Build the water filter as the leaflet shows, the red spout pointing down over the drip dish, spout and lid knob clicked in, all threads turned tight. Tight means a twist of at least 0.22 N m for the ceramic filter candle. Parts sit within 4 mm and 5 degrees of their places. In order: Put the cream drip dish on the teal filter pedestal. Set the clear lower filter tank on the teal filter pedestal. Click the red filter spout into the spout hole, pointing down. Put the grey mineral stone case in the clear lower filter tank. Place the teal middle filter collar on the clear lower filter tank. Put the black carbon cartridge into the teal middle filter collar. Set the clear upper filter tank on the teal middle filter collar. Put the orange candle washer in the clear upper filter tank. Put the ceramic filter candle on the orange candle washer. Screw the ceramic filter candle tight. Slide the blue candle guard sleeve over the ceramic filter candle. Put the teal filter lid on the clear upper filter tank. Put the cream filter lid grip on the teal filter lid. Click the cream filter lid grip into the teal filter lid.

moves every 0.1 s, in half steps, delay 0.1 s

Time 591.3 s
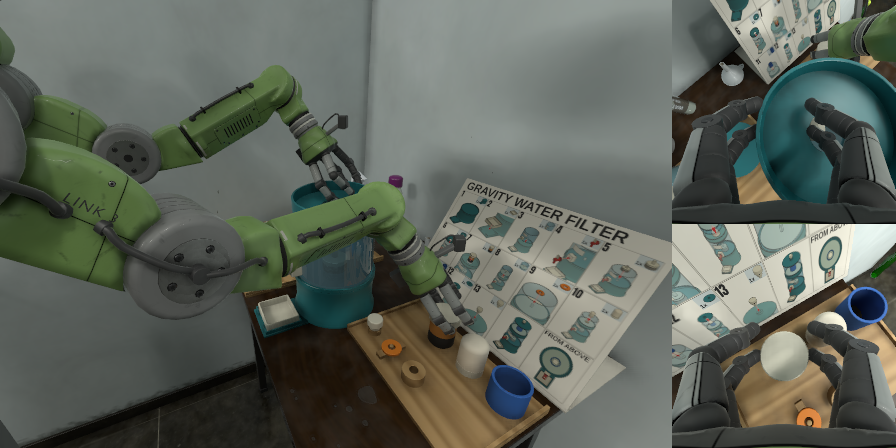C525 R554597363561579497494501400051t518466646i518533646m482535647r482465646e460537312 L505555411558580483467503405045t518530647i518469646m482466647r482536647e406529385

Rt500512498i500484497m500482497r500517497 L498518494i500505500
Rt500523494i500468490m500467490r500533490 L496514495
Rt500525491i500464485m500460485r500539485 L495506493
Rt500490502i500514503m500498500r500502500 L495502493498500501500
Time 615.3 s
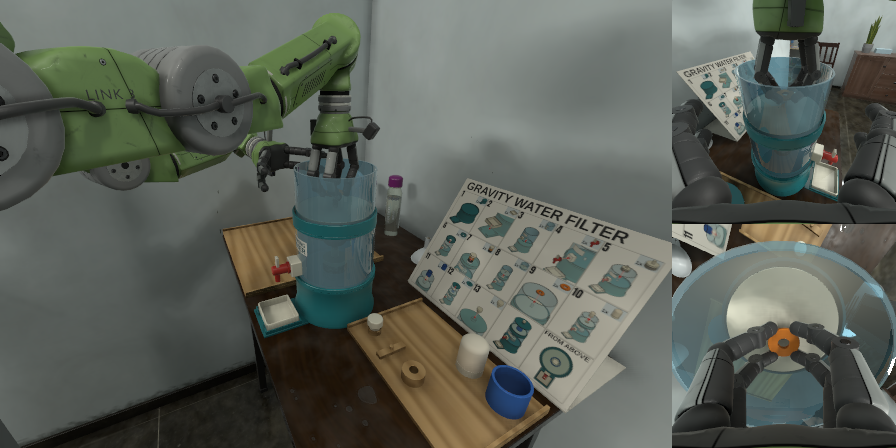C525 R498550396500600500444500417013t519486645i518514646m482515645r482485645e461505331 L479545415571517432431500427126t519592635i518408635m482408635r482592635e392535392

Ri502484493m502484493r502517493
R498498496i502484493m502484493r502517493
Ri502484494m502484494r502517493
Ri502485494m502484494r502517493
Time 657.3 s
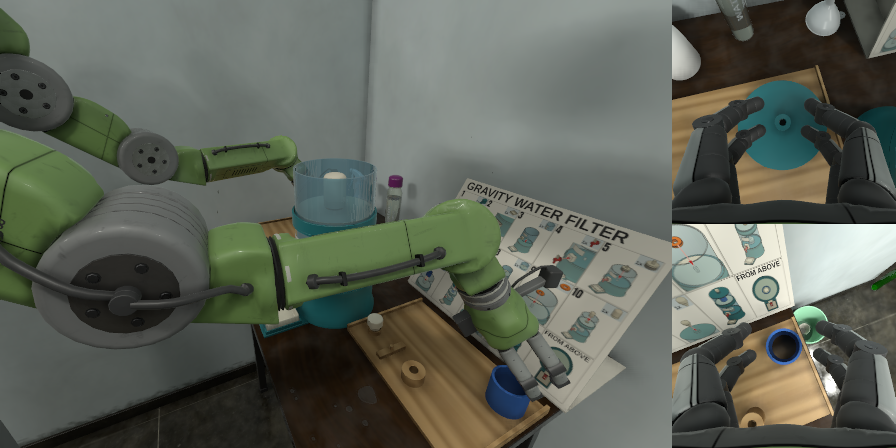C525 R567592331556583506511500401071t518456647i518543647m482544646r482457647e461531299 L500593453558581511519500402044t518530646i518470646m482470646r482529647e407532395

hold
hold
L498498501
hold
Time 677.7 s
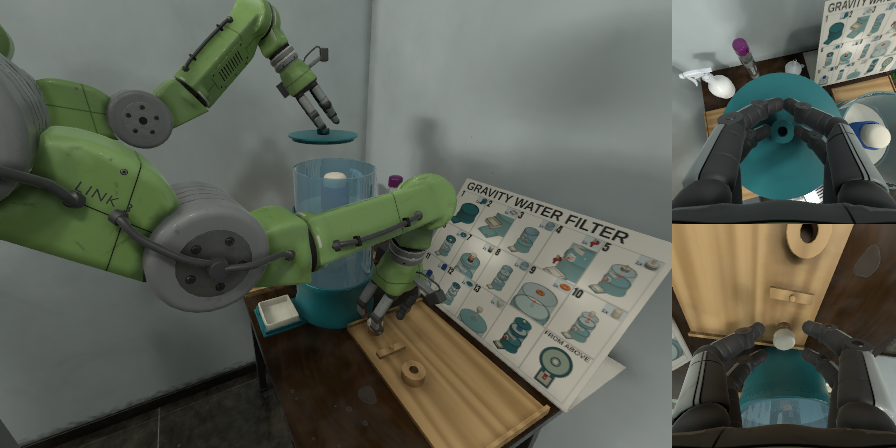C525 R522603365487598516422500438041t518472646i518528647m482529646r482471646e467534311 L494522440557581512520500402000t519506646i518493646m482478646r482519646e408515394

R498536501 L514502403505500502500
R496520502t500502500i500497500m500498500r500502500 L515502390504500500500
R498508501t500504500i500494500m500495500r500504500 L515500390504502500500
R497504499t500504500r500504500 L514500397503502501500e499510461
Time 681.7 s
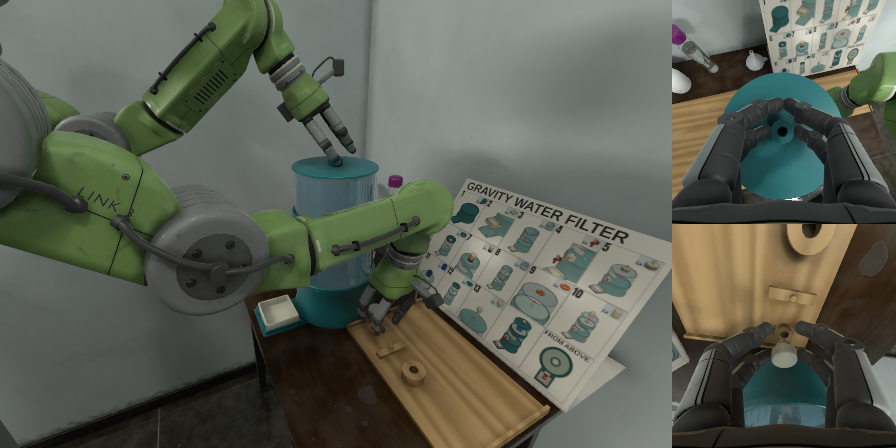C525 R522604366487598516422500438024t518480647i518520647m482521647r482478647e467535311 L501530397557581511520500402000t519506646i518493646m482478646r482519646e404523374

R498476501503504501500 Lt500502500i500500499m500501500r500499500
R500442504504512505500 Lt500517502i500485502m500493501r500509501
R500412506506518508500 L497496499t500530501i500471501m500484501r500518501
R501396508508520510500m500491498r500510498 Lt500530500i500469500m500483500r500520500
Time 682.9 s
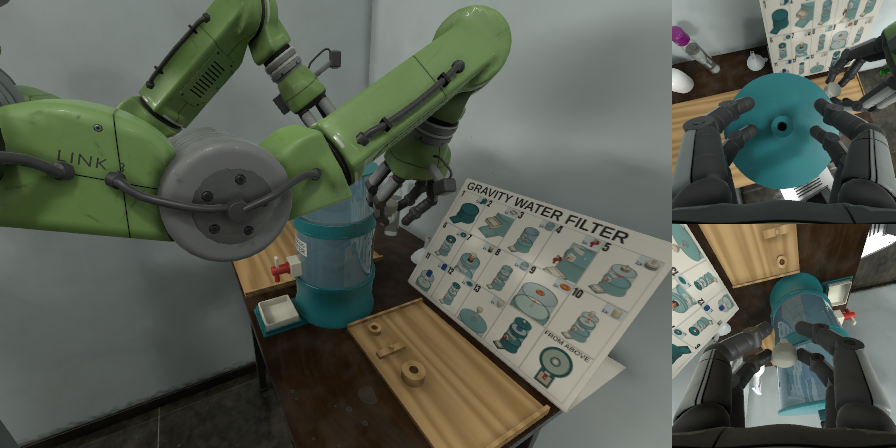C525 R523548371481591537404491473024t518480647i518520647m482521647r482479647e473522311 L499526396557581511520500402066t519541647i518459647m482459646r482541647e404522374

R482410525503528507500 L438482558501506497500e468504517
R474424530500532506500 L432498580501508497500e460506519
R463436535495534504500e498492510 L434510592499506498500e466506523
R457448537492534501500r500512496e493496514 L440516594499504498500e475508523
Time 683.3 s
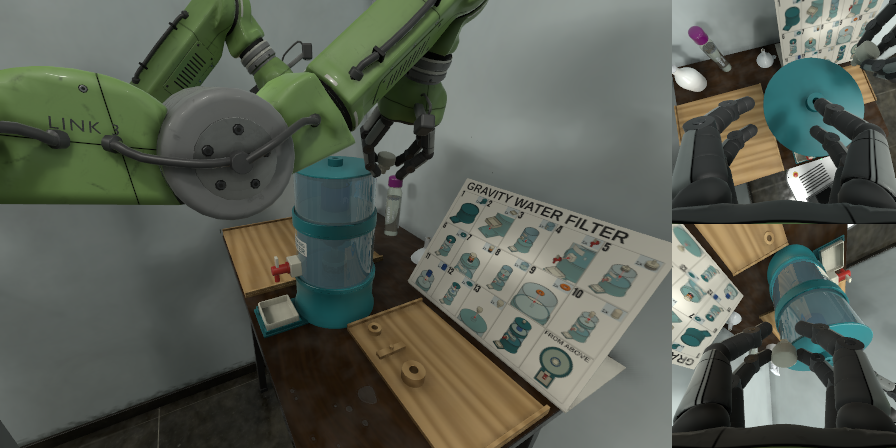C525 R519529377486590542401487495024t518480647i518520647m482521647r482479647e474513314 L486524410559580509515500401066t519541647i518459647m482459646r482541647e397523377

R451460540488532498500m500488496 L447520596
R444470538483532496500 L452522598
R437480537481530495500 L457526594502502499500
R434488538479528491500 L459528589503508497500
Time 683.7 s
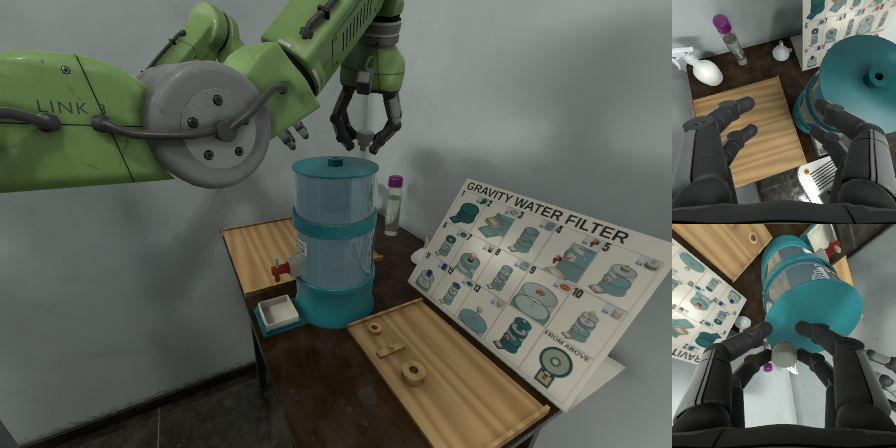C525 R509522385498594535403490521024t518480647i518520647m482521647r482479647e468509318 L475528431560580507513499401066t519541647i518459647m482459646r482541647e392524382

R438500534481526491500 L464530580501516493500
R447512529484522492500 L467528568502524490500
R466518516490514496500 L475524549502522490500
R487516505496506500500r500513496 L484516530501516493500e498508527
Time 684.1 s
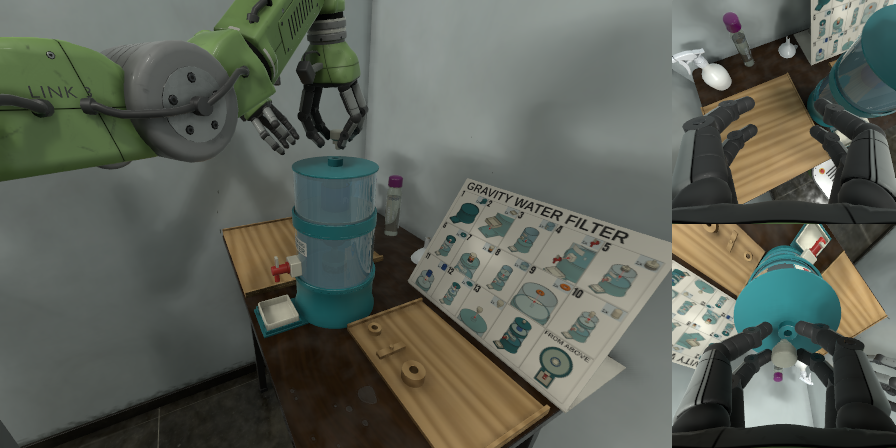C525 R497523392509597521408500539024t518480647i518520647m482521647r482479647e459505324 L467535448565576499499499400066t518541647i518459647m482459646r482541647e391524390

R498508496m500487496 L493506514500508496500
Re496484491 Le500504506
hold
hold
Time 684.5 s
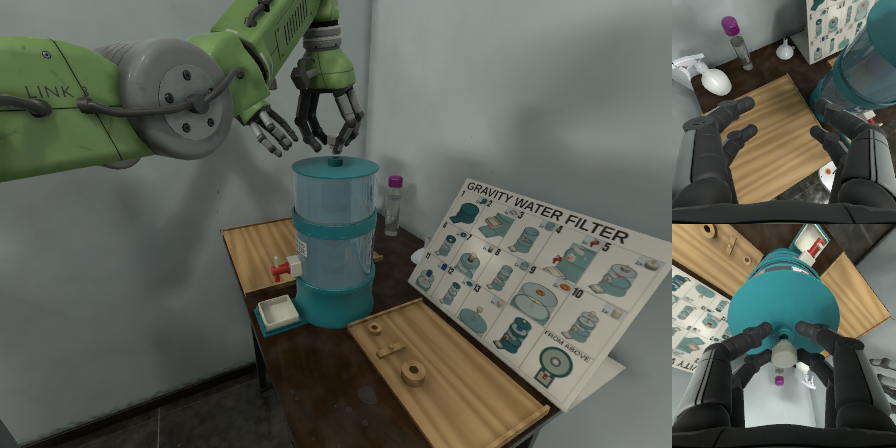C525 R496524392509598520409500540024t518480647i518520647m482521647r482479647e458505324 L466536451567574495494500400066t519541647i518459647m482459646r482541647e390525394

hold
hold
R500500500 L500500500
Rr500514496 L502502499
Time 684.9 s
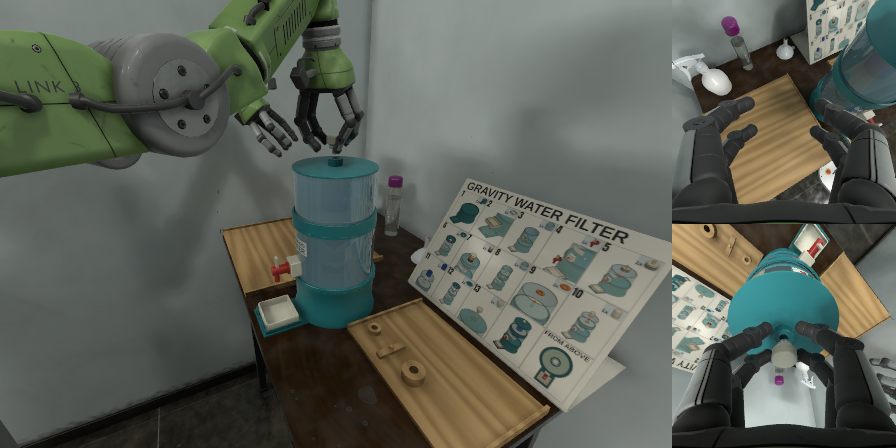C525 R496525392509598520409500540024t518480647i518520647m482521647r482479647e457504323 L466536451567574496494500400066t519541647i518459647m482459646r482541647e390525394

Rm500486496
L500498496
Rm500486495r500514495
hold
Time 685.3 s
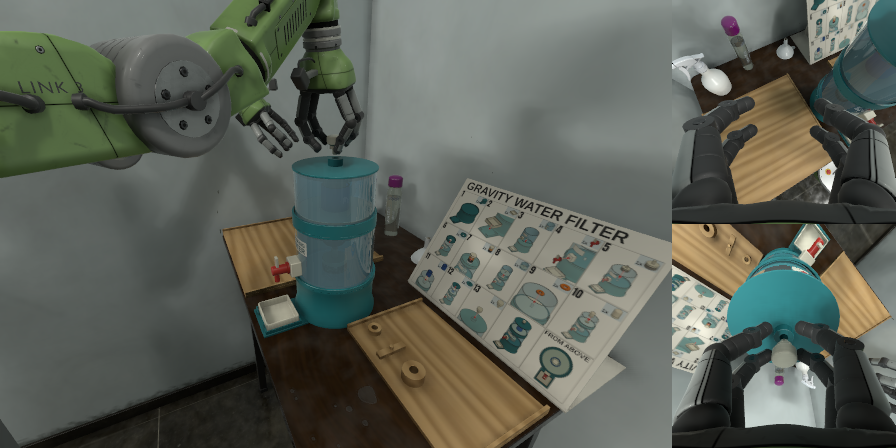C525 R496525393509598520409500540024t518480647i518520647m482521647r482479647e457504323 L466537451567574496494500400066t519541647i518459647m482459646r482541647e391526394

hold
R501500497
Rm500486495
R500500496
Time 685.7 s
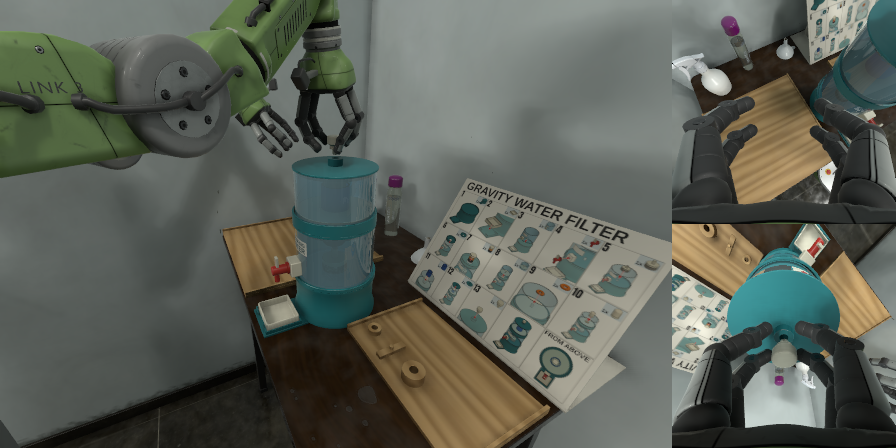C525 R496525393509598520409500540024t518480647i518520647m482521647r482479647e458504323 L466537451567574496494500400066t519541647i518459647m482459646r482541647e391526394

R498502496499500498500r500515495
R498506496m500485495
R501510497
R502508499
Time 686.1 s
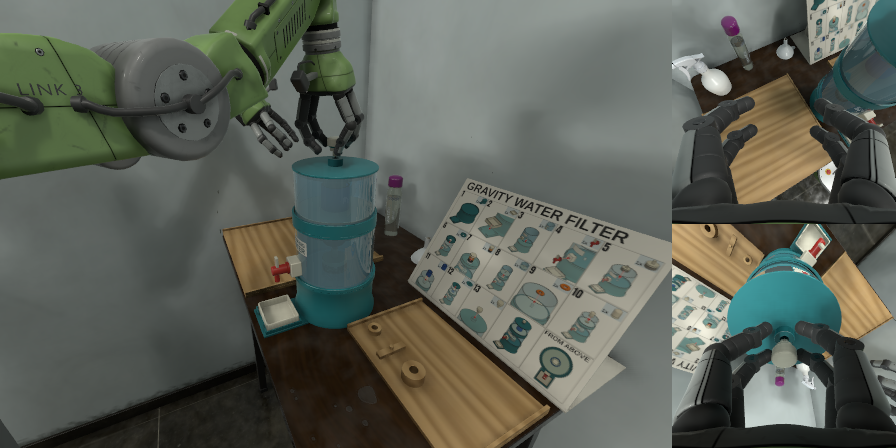C525 R496526392510598520409501540024t518480647i518520647m482521647r482479647e457505323 L466537451567574496494500400066t519541647i518459647m482459646r482541647e391526394

hold
R497500499
R494500496
hold
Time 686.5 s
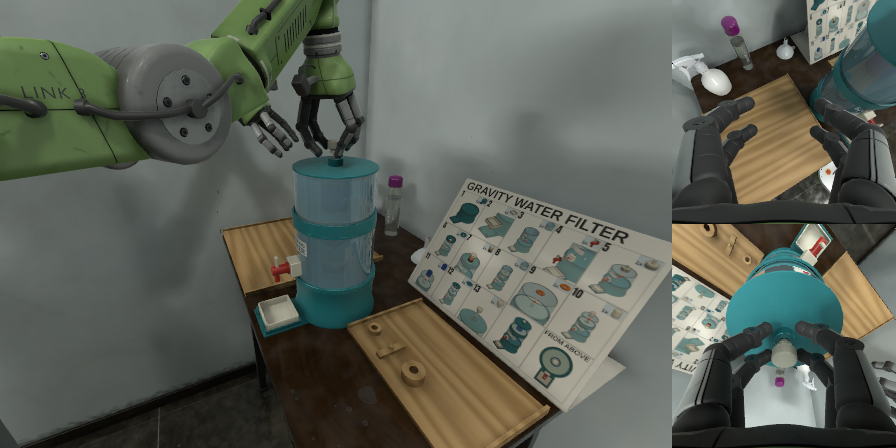C525 R496527393510598520409501540024t518480647i518520647m482521647r482479647e457506323 L466537451567574496494500400066t519541647i518459647m482459646r482541647e391526394

R497500493r500515494
R500500494
R502500495
R504498498m500484495
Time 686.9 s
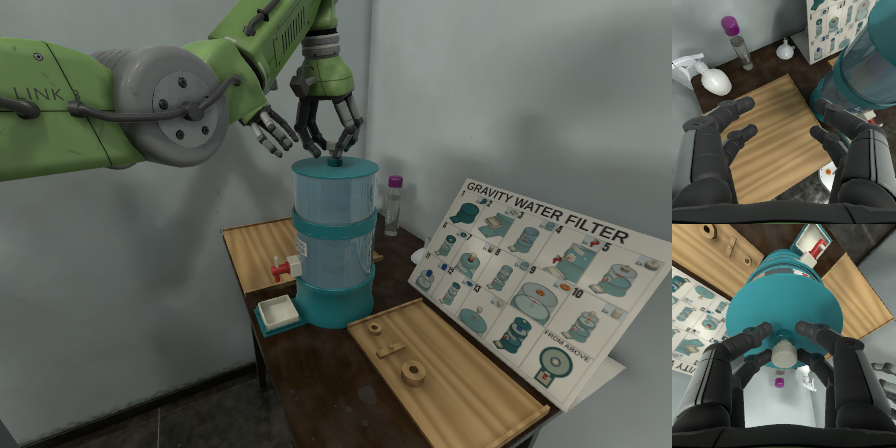C525 R496527392510598520409501540024t518480647i518520647m482521647r482479646e457506323 L466537451567574496494500400066t519541647i518459647m482459646r482541647e391526394

R504500498r500516495
R502500499
R497502499
R497504497
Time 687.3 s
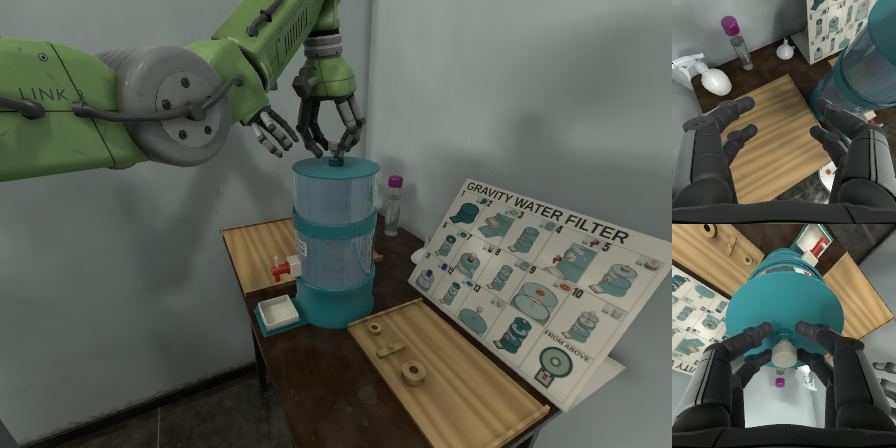C525 R497527392509598520409501540024t518480647i518520647m482521647r482479646e457506323 L466537451567574496494500400066t519541647i518459647m482459646r482541647e391526394

R497506497
R498504496
Rm500484494
hold
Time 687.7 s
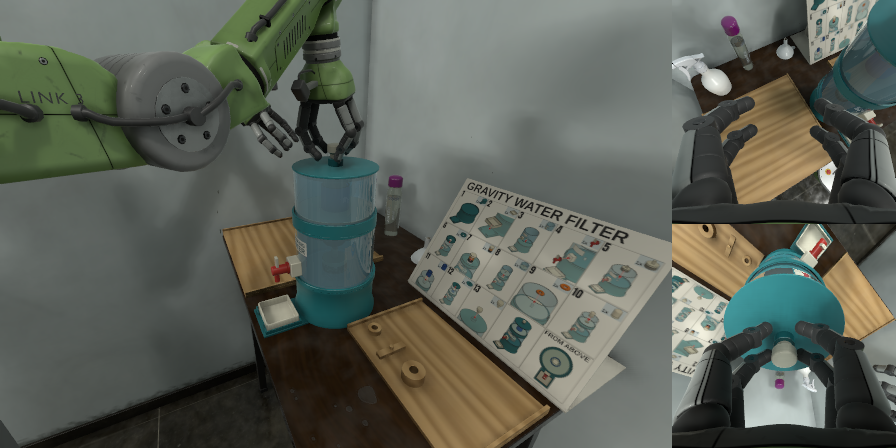C525 R496529392509598520409501540024t518480647i518520647m482521647r482479647e457507323 L466537451567574496494500400066t519541647i518459647m482459646r482541647e391526394

hold
hold
Rm500484494
R498498496r500517494
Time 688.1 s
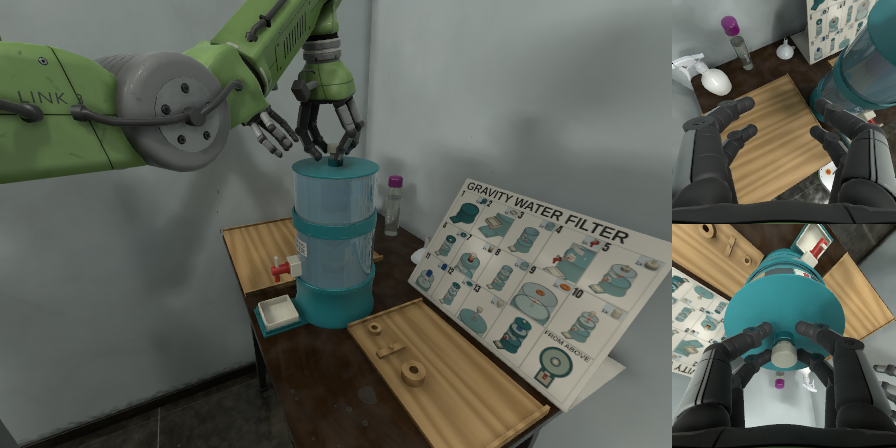C525 R496529392509598520409501540024t518480647i518520647m482521647r482479647e457507323 L466537451567574496494500400066t519541647i518459647m482459646r482541647e391526394

Rm500483494
hold
hold
Rt500506500i500495500m500495499r500505499
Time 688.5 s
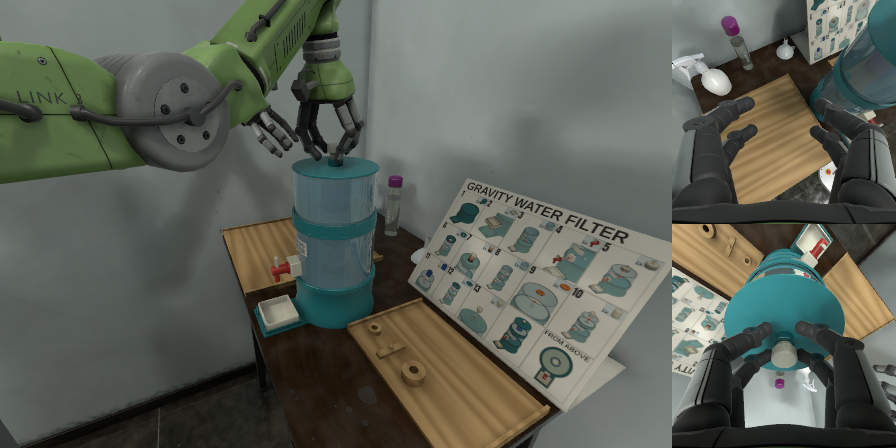C525 R496528392510598520409501540024t518480647i518520647m482521647r482479647e457507323 L466537451567574496494500400066t519541647i518459647m482459646r482541647e391526394

R498498496t500497500i500502500m500500499r500501500
Rt500490500i500509500m500506500r500495500
Rt500487500i500513500m500510499r500491499
Rm500510500r500490499
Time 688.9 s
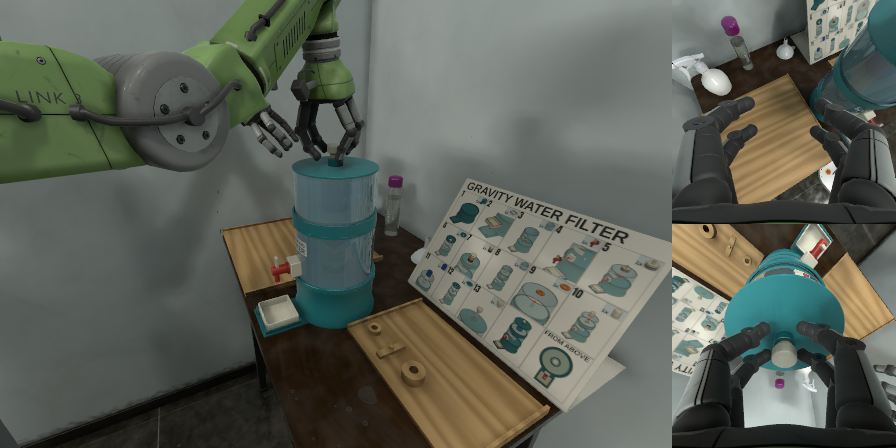C525 R496528392510598520409501540033t518475647i518524647m482524647r482476647e457507322 L466537451567574496494500400066t519541647i518459647m482459646r482541647e391526394

Rm500505500r500494500
hold
hold
hold
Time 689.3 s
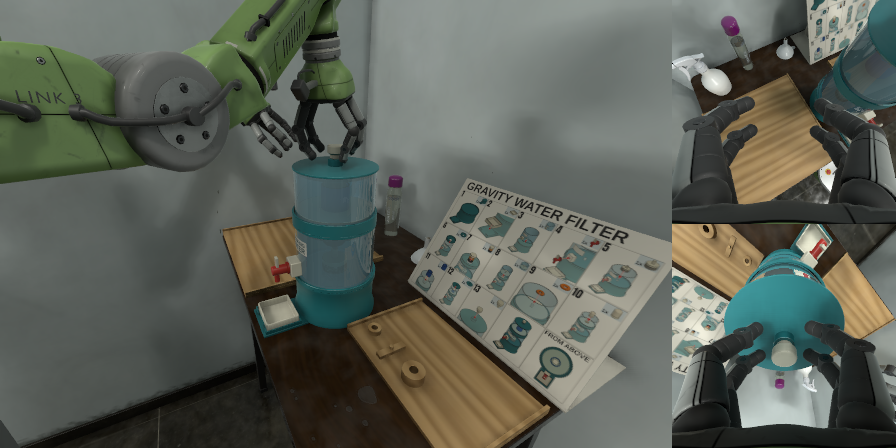C525 R496528392510598520409501540046t518470647i518531647m482531646r482469647e457507322 L466537451567574496494500400066t519541647i518459647m482459646r482541647e391526394

hold
hold
hold
hold
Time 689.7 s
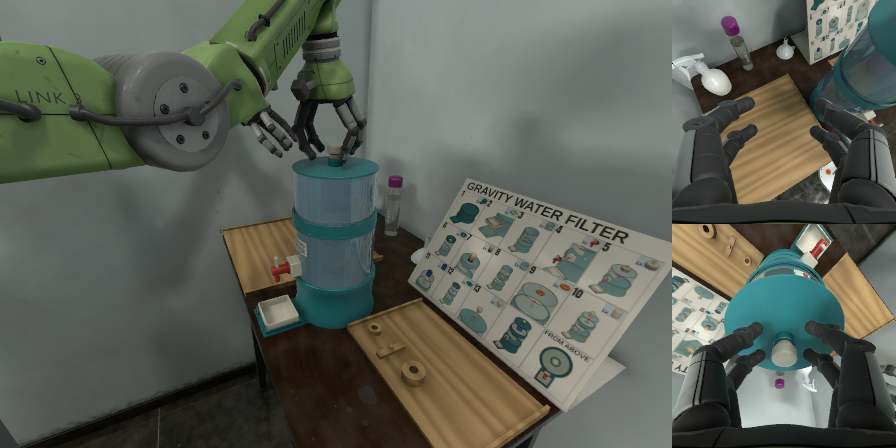C525 R496528392510598520409501540046t518469647i518531647m482531646r482469647e457507322 L466537451567574496494500400066t519541647i518459647m482459646r482541647e391526394

hold
hold
R499496498
R498486496509500496500
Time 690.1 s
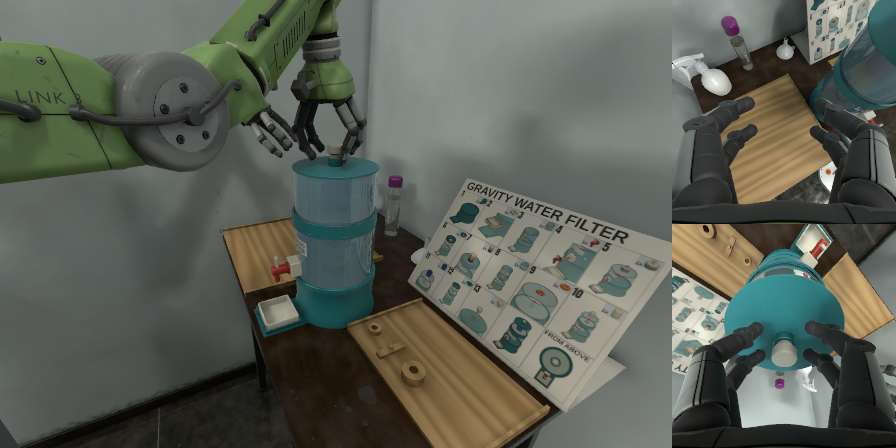C525 R496528392509598520409501540046t518469647i518531647m482531646r482469647e457507322 L466537451567574496494500400066t519541647i518459647m482459646r482541647e391526394

R500474494520500492500t500504500i500497500m500498500r500503500e492520480
R499474492524500490500t500506500i500494500m500495500r500505500e488522470
R498476494522500491500t500506500r500505500e490526476 Le502502504
R498486496515500494500t500506500i500494500m500495500r500505500
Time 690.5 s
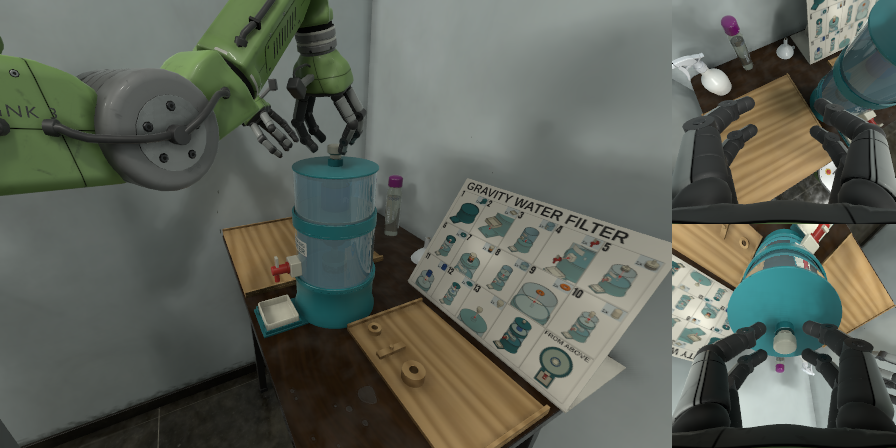C525 R496524392515593533409500541038t518474647i518528647m482528646r482472647e455510319 L466537451567574496494500400066t519541647i518459647m482459646r482541647e391526394

R499494498t500506500i500494500m500495500r500505500
Rt500506500i500494500r500505500
Rt500506500i500494500m500496500r500505500
R499502498t500506500i500494500m500496500r500505500
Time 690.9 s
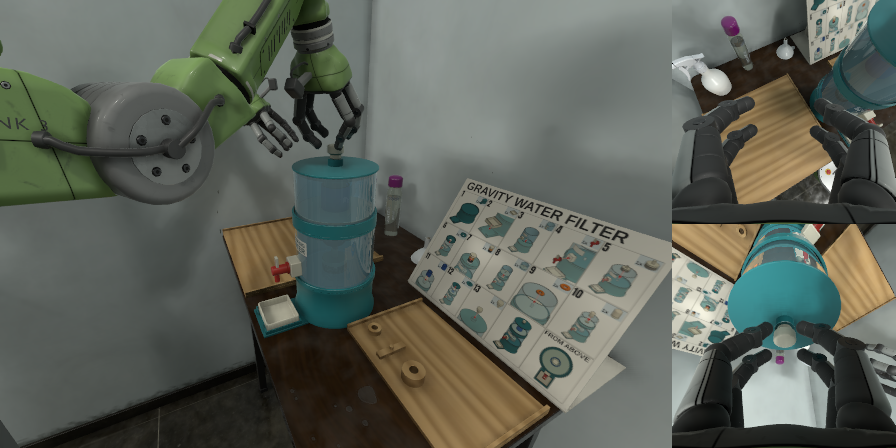C525 R496522392517592537409500541024t518481647i518521647m482523646r482477647e455513317 L466537451567574496494500400066t519541647i518459647m482459646r482541647e391526394

R498502496t500506500i500494500m500496500r500505500
R498510496t500506500i500494500m500496500r500505500
R498518496t500506500i500494500m500496500r500505500
R499522498t500506500i500494500m500496500r500505500
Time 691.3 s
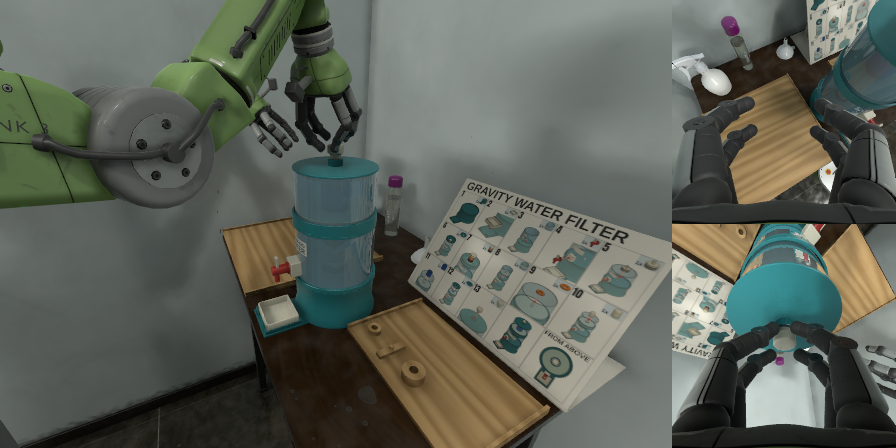C525 R496524392516592537409500541009t518489647i518514647m482518646r482483647e454514317 L466537451567574496494500400066t519541647i518459647m482459646r482541647e391526394

R499524498t500506500i500494500m500496500r500505500
R499526498i500494500m500500501r500501500
R499536498t500502499i500498499m500499500r500502499
R500544500t500511494i500484492m500484494r500516494
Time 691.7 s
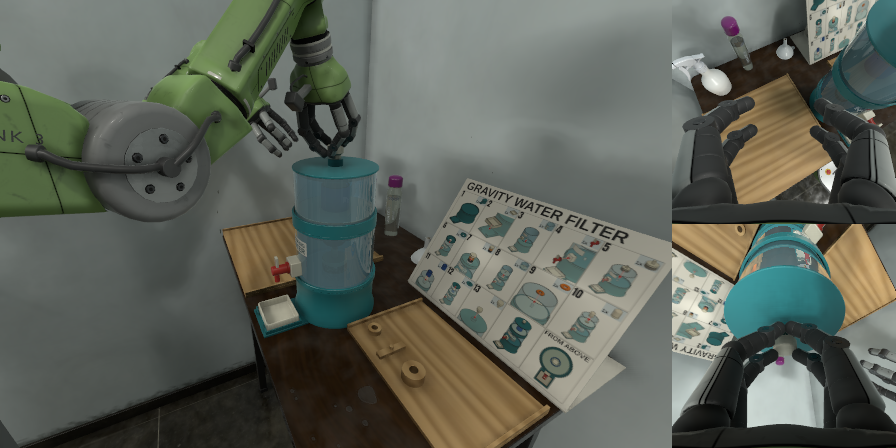C525 R496526392518591539409501541000t518495647i518508648m482517646r482485646e454516316 L466536450567574496494500400066t519541647i518459647m482459646r482541647e391526394

R500546500t500516490i500477486m500477490r500525489
Rt500508496i500487494m500487497r500515496
R502540499t500501499i500497498m500495499r500507499
R502526499i500498499m500495500
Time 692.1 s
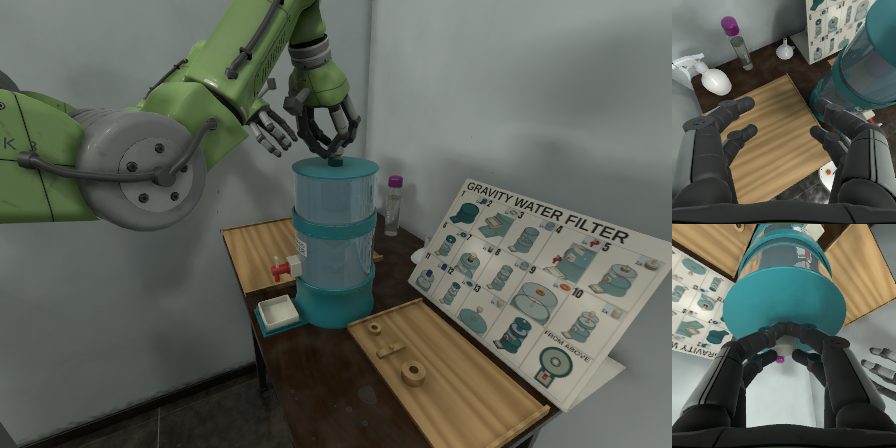C525 R496527392519590540409501541000t518496646i518507646m482517645r482484645e454518315 L466536450567574496494500400066t519541647i518459647m482459646r482541647e391526394

R499506498t500501499
R498484496495500504500
R496464491501498502500t500501499m500495499r500506499
R485456465513500495500t500493501i500505500m500501500r500499500
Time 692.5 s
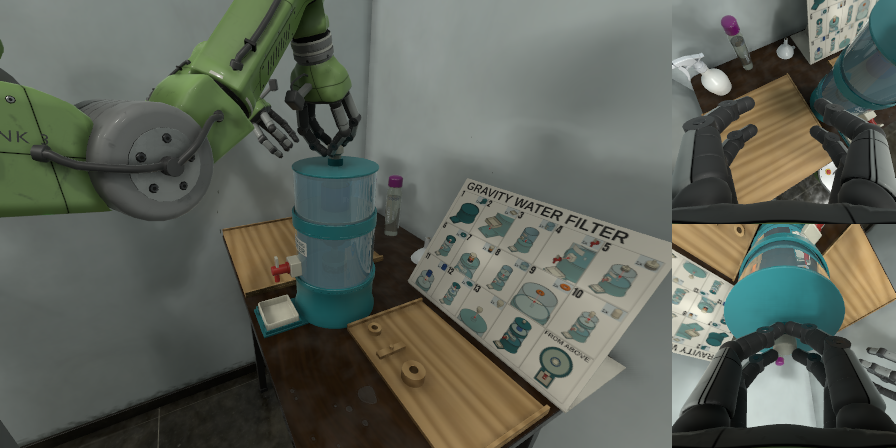C525 R497525392517591538409500541000t518495646i518508646m482517647r482485646e454516316 L466537451567574496494500400066t518541647i518459647m482459646r482541647e391526394

R469464437523500488500t500478501i500520501m500512500r500486500
R463478420529500486500t500469501i500529501m500520500r500478500
R462490418530500488500t500475500i500525500m500519500r500480500
R468498422526500489500m500511500
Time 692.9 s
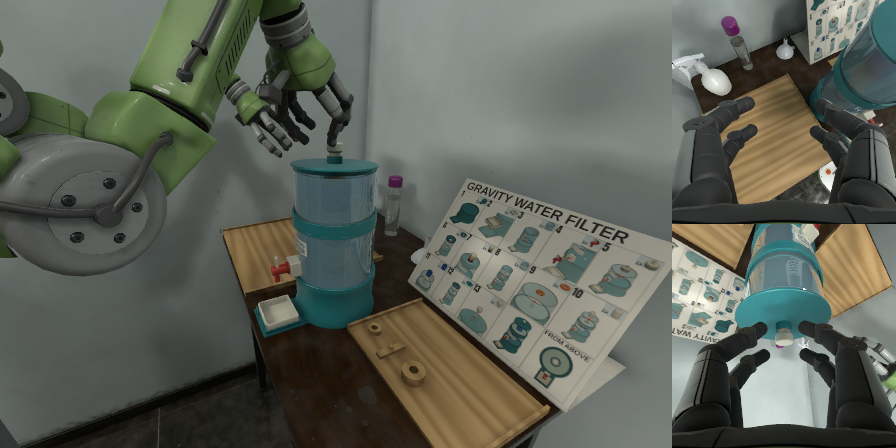C525 R491518379524581554408500540044t518469647i518529647m482531647r482470647e448522305 L466536451567574496494500400066t519541647i518459647m482459646r482541647e391526394

R472504432522500491500t500497500
R478506453515500494500i500502500r500498500e452520437
R487502473e469504463
R493500488502500499500e488502488 Le499498498
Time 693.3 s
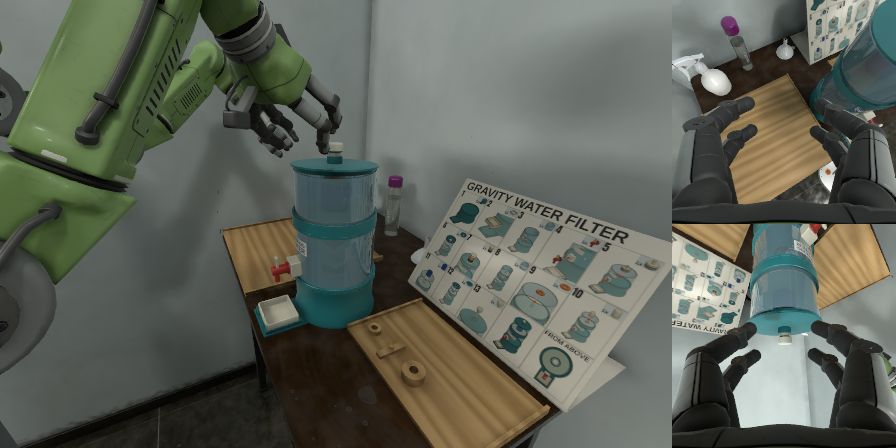C525 R486518367528571564409500540060t518462647i518538647m482537647r482463646e436531288 L466537451567574496494500400066t519541647i518459647m482459646r482541647e391526394

hold
hold
hold
hold
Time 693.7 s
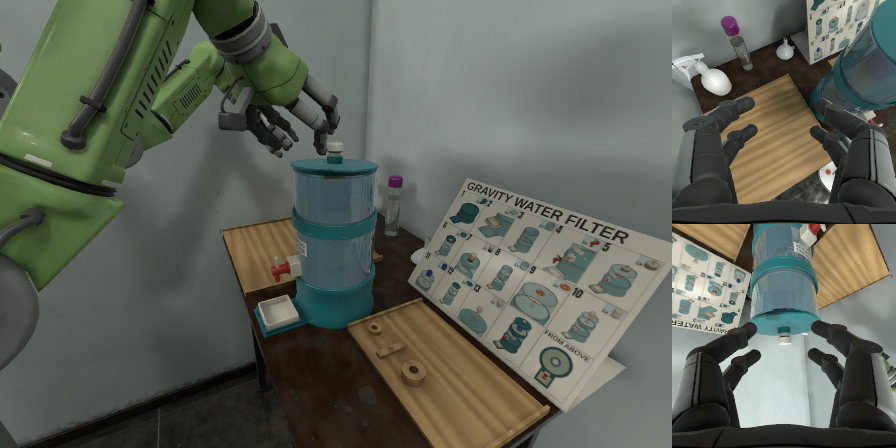C525 R485518367528571565409500540060t518462647i518538647m482537647r482462646e435531286 L466537451567574496494500400066t519541647i518459647m482459646r482541647e391526394

hold
R499502498
hold
hold
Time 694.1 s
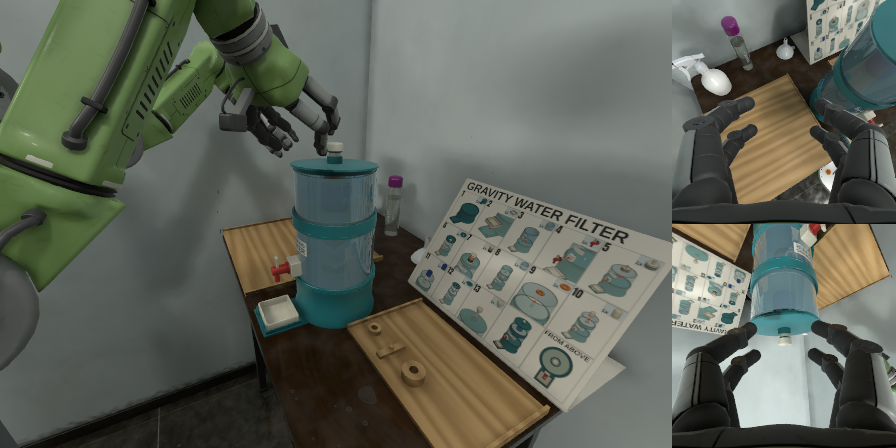C525 R485518367528571565409500540060t518462647i518538647m482537647r482462646e435531286 L466537451567574496494500400066t519541647i518459647m482459646r482541647e391526394

hold
R502500504496500500500t500506499i500495500m500495500r500505500
R505500513490500502500
R511498526483500507500t500506500i500495500m500495500r500505500
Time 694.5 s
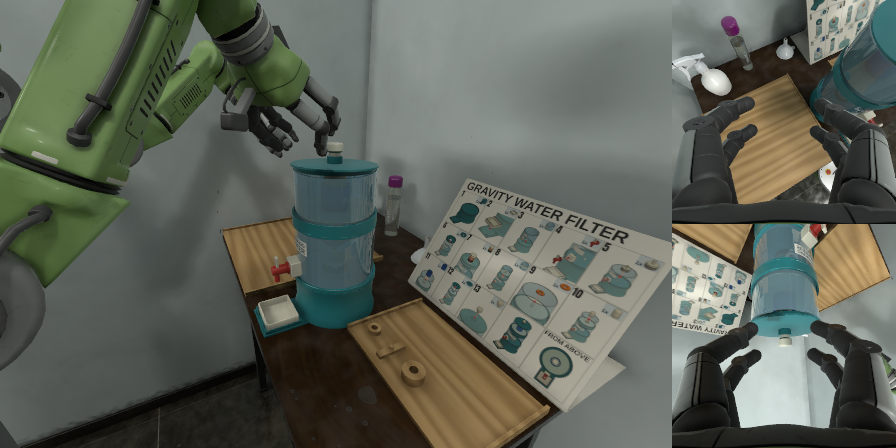C525 R486519368528572563409500540055t518466647i518536647m482535647r482464647e436531287 L466537451567574496494500400066t519541647i518459647m482459646r482541647e391526394

R516500539478500509500i500495500m500496500r500504500
R522500547472500511500t500510498i500485497m500485497r500514497
R522498554467500514500t500501500i500498500m500498500r500502500
R523500555464500513500i500501500
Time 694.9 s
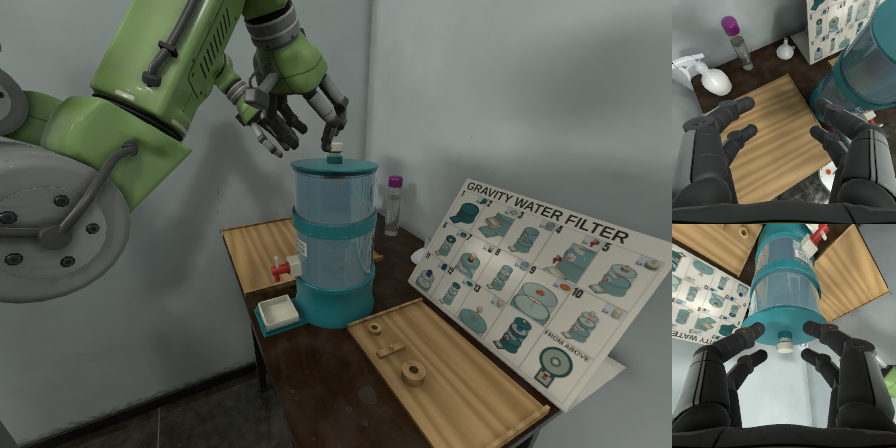C525 R490519376522585548408501540036t518474646i518526646m482525646r482474645e444522299 L466537451567574496494500400066t519541647i518459647m482459646r482541647e391526394

R522504554466500512500e544436581
R521508550470502512500
R521510545474502511500
R516512534479500507500
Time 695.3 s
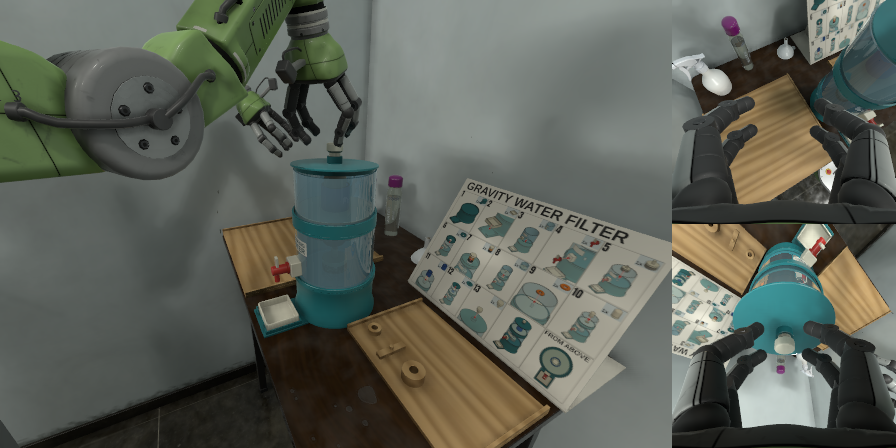C525 R494521388514596525409502541043t518471647i518530646m482530647r482470646e453507316 L466537451567574496494500400066t519541647i518459647m482459646r482541647e391525393

R511508521486500504500
R504506509494500502500
hold
hold
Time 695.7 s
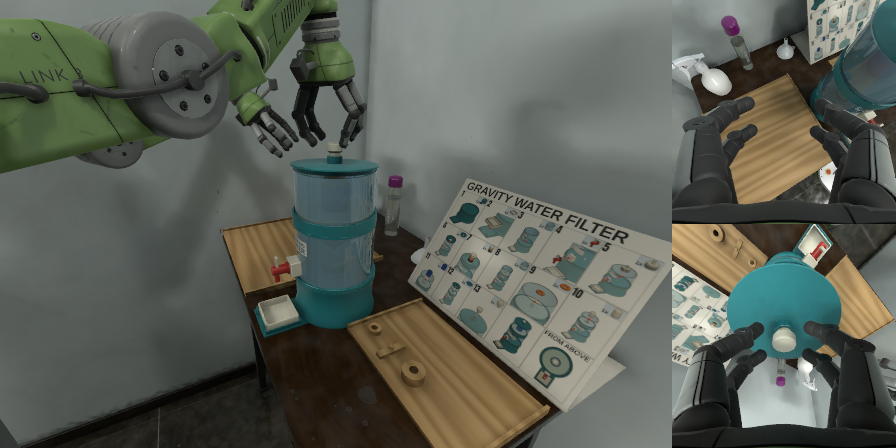C525 R496522392511598516409503540043t518471647i518530646m482530647r482470647e457500324 L466537451567574496494500400066t519541647i518459647m482459646r482541647e390525393

hold
hold
hold
R500512494502500499500t500501500i500499500m500499500r500501500
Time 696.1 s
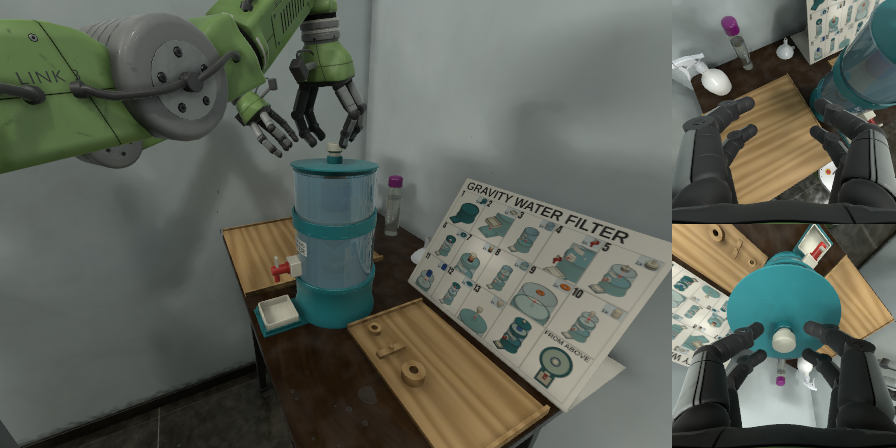C525 R496522392511598517408503540043t518471647i518530646m482530647r482470647e457501324 L466537451567574496494500400066t519541647i518459647m482459646r482541647e390525393

R499522487504500498500
R499524487
R500518494
R499510498
